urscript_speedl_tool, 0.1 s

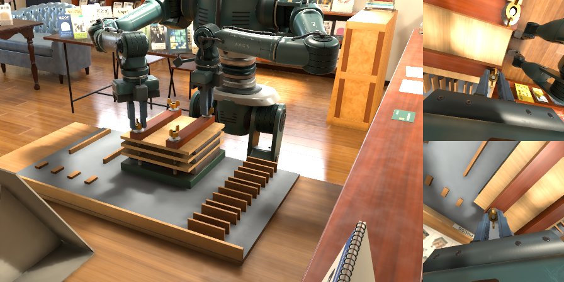R -186 441 1068, 0 100 0, 88 0 47, 18. L -7 440 1182, 0 100 0, 43 0 90, 19. Base. Camera 603, 1 42 91, 100 -2 0

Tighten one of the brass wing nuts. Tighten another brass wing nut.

speedl(in_tool([0.000, 0.000, 0.000, 0.00, -0.01, 2.15]), a=5) # right
rq_move(255) # right
speedl(in_tool([0.000, 0.000, 0.000, 0.03, 0.01, 2.13]), a=5) # left
rq_move(255) # left
set_base([0.000, 0.000, 0.00])
